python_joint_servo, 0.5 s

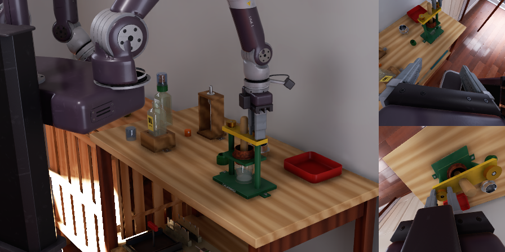R joints 24 38 34 87 2 18 -169, 420 -345 180, 3 0 -100, 61 80 2, 27. L joints -11 2 56 124 117 44 -9, 281 9 285, 17 -66 -73, -98 -18 -7, 94. Torso joints 945. Base. Camera -990 -1099 813, 77 53 -36, 56 -83 -3
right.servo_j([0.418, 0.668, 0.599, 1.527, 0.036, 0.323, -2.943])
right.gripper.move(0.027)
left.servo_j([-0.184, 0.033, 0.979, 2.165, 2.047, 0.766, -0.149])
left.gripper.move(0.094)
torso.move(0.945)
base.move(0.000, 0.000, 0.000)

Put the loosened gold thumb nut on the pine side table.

right.servo_j([0.416, 0.670, 0.596, 1.524, 0.010, 0.328, -2.900])
right.gripper.move(0.038)
left.servo_j([-0.182, 0.036, 0.978, 2.163, 2.044, 0.765, -0.147])
